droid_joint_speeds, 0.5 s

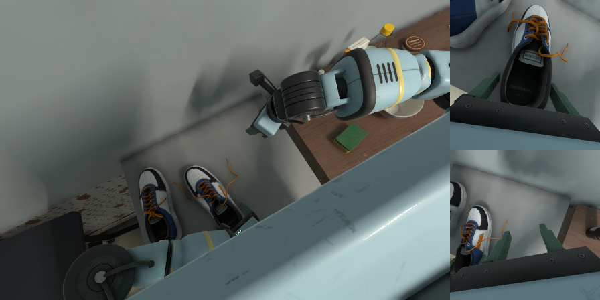R joints 121 56 -91 120 -101 74 45, 509 -221 209, 40 14 -90, 34 -94 0, 59. L joints 118 -3 -121 126 -132 92 143, 360 0 53, 63 4 -77, 8 -100 2, 99. Torso joints 438. Base. Camera 307 -37 744, 33 -11 -94, -59 -80 -11

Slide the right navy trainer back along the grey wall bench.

[0.00, 0.00, 0.00, 0.00, 0.00, 0.00, 0.00, 0.46, 0.00, 0.00, 0.00, 0.00, 0.00, 0.00, 0.00, 0.18, 0.000, 0.000, 0.000, 0.000]
